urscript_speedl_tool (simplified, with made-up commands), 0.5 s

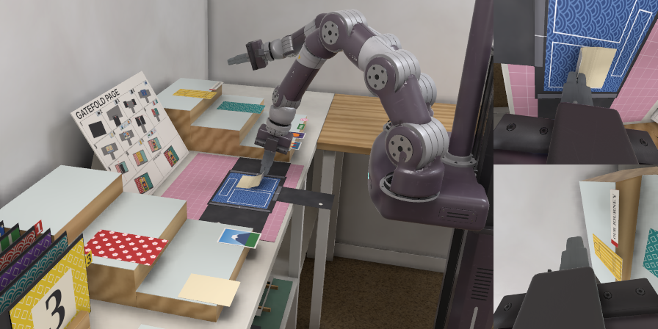R -45 480 1955, -92 31 23, 30 95 -8, 0. L 65 661 1430, -23 97 5, -94 -23 23, 0. Base. Camera 713, 1 41 91, 100 -2 0

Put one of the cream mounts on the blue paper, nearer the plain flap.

right: speedl(in_tool([0.000, 0.000, 0.000, 0.00, 0.00, 0.00]), a=5)
right: rq_move(255)
left: speedl(in_tool([0.000, -0.010, 0.022, 0.00, 0.00, 0.00]), a=5)
left: rq_move(255)
set_base([0.000, 0.000, 0.000])
